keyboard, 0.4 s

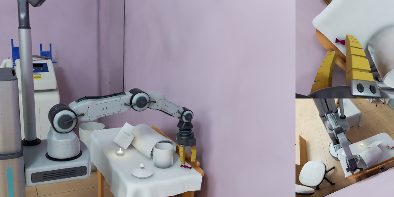R 215 776 1710, 9 100 4, -100 9 0, 47. Camera 1584, 1 26 97, 100 -3 0

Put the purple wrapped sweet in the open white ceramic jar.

> d2 f26 w1 j1 x1
